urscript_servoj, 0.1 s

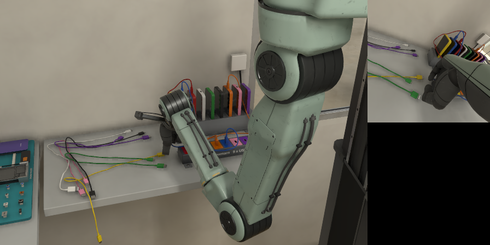R joints 59 9 115 -19 -89 37, 314 -482 901, 12 -6 -99, -17 -99 4, 5, tips 22 39 129, 24 74 131, 8 52 90, -14 49 79. Torso joints 645. Camera 285 672 1612, -2 -88 -47, -100 2 -1
servoj([1.0291, 0.1496, 2.0123, -0.3384, -1.5461, 0.6506])
rq_move(243)
set_thumb([0.022, 0.039, 0.129])
set_index([0.024, 0.074, 0.131])
set_middle([0.008, 0.052, 0.090])
set_ring([-0.014, 0.049, 0.079])
set_torso([0.645])

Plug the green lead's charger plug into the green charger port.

servoj([1.0146, 0.1053, 2.0570, -0.3735, -1.6020, 0.7176])
set_ring([-0.014, 0.050, 0.079])
